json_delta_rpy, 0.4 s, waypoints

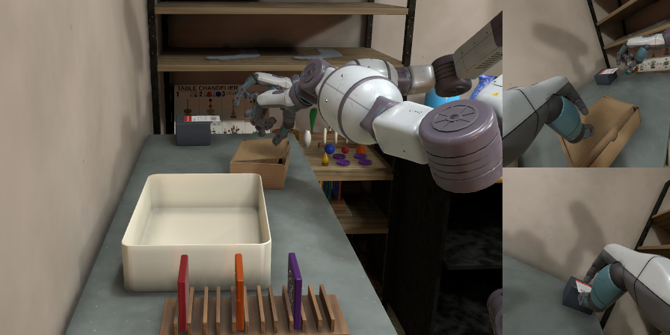R 840 -427 123, 68 16 -71, 72 4 69, 12, tips 21 35 153, 23 81 155, 9 54 92. L 735 -99 122, 17 -33 -93, -85 42 -31, 11, tips 21 -37 153, 23 -83 155, 8 -54 93. Base. Camera 650 1313 504, 9 -94 -32, -100 -10 1

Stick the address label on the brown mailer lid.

{"right": {"position": {"x": 1.9, "y": -2.9, "z": -2.8}, "rotation": {"roll": -0.3, "pitch": -1.0, "yaw": -0.8}, "grip": 0.12, "thumb": {"thumb_x": -0.1, "thumb_y": -1.1, "thumb_z": 0.3}, "index": {"index_x": -0.3, "index_y": 2.0, "index_z": 0.3}, "middle": {"middle_x": 0.2, "middle_y": 0.1, "middle_z": 0.5}}, "left": {"position": {"x": 0.3, "y": 1.2, "z": -1.3}, "rotation": {"roll": 0.3, "pitch": 0.2, "yaw": -1.0}, "grip": 0.03, "thumb": {"thumb_x": 0.9, "thumb_y": -8.0, "thumb_z": -1.8}, "index": {"index_x": 1.7, "index_y": 9.1, "index_z": -2.2}, "middle": {"middle_x": 0.0, "middle_y": -1.0, "middle_z": -0.8}}, "base": {"forward": -0.1, "left": 0.0, "turn_left": 0.0}}
